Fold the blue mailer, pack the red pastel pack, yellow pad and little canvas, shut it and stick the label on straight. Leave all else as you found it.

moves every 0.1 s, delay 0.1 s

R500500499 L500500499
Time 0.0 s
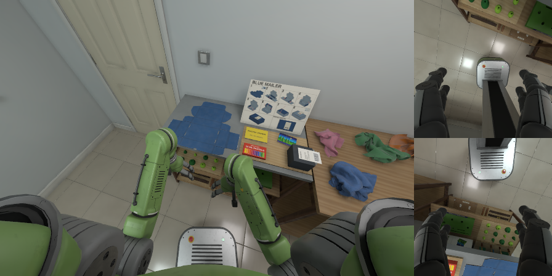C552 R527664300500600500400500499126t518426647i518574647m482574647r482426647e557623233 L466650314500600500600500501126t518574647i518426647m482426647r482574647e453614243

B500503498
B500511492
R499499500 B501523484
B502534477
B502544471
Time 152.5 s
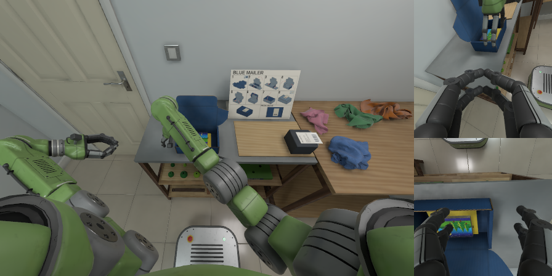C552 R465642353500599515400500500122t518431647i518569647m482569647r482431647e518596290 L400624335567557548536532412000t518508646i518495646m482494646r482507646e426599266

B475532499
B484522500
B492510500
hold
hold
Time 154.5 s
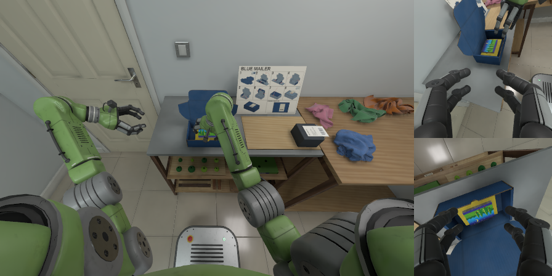C552 R503630362482591537407472523083t518447647i518547647m482548647r482453647e540605274 L429610360569561539529526408046t518531646i518469647m482468647r482532646e429596275

R531484504497511514500t500508500i500488500m500489500r500511500 L540479531499502501500m500501500r500499500
R527484503495511514500t500508500i500488500m500488500r500512500 L539479531499502500500
R526484503494511514500t500509500i500495500m500495500r500505500 L538480531498501500500i500501500
R526484503495511514500t500510500i500496500m500494500r500505500 L538480531498501501500t500499500m500501500r500499500
R526484503495511515500m500499500r500502500 L539480532499501501500r500499500
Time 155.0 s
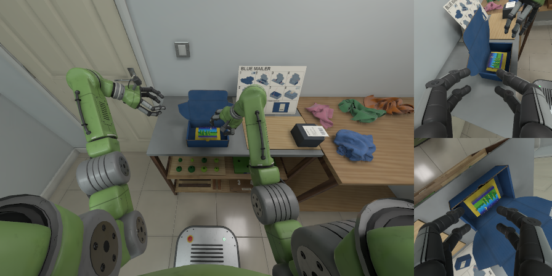C552 R519621364466587536424452544056t518461647i518532647m482534647r482467647e548603274 L449599378570563534526522406045t518531647i518469647m482469647r482531647e433590289

R526484503495511515500t500506499i500488498m500487498r500512498 L540480531499502500500
R526485503494511514500t500502500i500499500m500498500r500501500 L540483530499502500500
R526485503495510514500t500504499i500497499m500496499r500503499 L540496527
R526484503495510515500t500503500i500504500m500504500r500496500 L539508523500500500500
R525484503495511515500i500503500r500497500 L525509512
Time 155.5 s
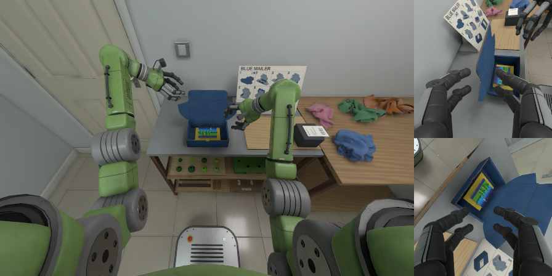C552 R532613367451579536449440562042t518469646i518527646m482527646r482473646e555601276 L470594394571564529522520404044t518530647i518470647m482470647r482530647e440581304

R523485504494511514500
R516484508493511513500
R509484513491511512500 L498499498
R503485518489511511500
R500485521488510510500
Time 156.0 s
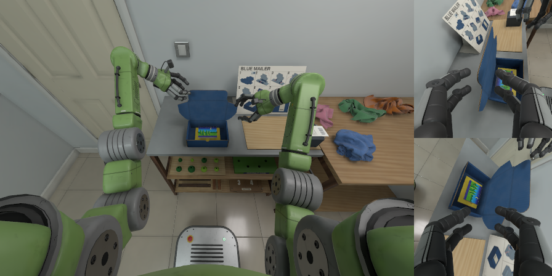C552 R540605372440571536478442578044t518470646i518530646m482530646r482470646e561595281 L474596396571564530522520405044t518530647i518470647m482470647r482530647e442582306

R498484522488510509500
R498484522488511509500
R498484521488511510500
R498484521488511510500
R498485521488511509500
